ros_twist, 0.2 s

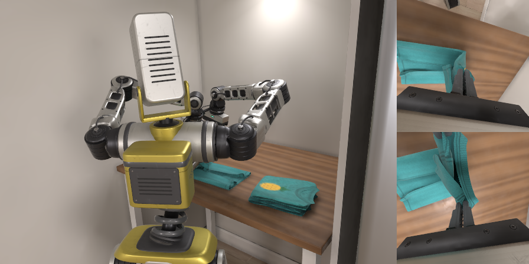R 510 -75 949, 11 20 -97, 54 81 23, 4. L 397 1 949, 17 16 -97, 53 82 23, 4. Base. Camera -854 -261 1424, 94 17 -31, 16 -99 -6

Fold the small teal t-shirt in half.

right_twist: {linear: {x: 0.011, y: 0.098, z: 0.001}, angular: {x: -0.01, y: 0.02, z: 0.19}}
right_gripper: {position: 0.001}
left_twist: {linear: {x: 0.001, y: 0.077, z: 0.001}, angular: {x: -0.01, y: -0.01, z: 0.19}}
left_gripper: {position: 0.001}
cmd_vel: {linear: {x: 0.000, y: 0.000}, angular: {z: -0.19}}
